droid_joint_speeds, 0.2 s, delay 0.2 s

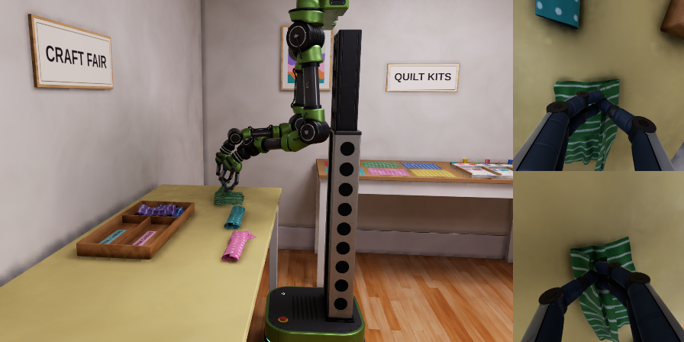R joints -11 -6 92 -10 -54 -163, 459 -162 876, -12 0 -99, -99 5 12, 0, tips 0 -8 144, 12 4 146, -12 3 146. L joints -36 -14 95 -45 -46 -118, 426 59 882, 22 0 -98, 97 7 22, 0, tips 0 7 145, 12 -3 146, -12 -6 147. Torso joints 803. Base. Camera 159 2000 1326, 7 -98 -18, -100 -7 1

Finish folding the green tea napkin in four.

[0.02, 0.02, -0.13, 0.02, -0.03, 0.02, 1.00, 0.000, 0.000, 0.000, 0.000, 0.000, 0.000, 0.000, 0.000, 0.000, -0.26, -0.06, -0.18, -0.49, -0.07, 0.67, 1.00, 0.000, 0.000, 0.000, 0.000, 0.000, 0.000, 0.000, 0.000, 0.000, 0.000, 0.000, 0.000, 0.00]
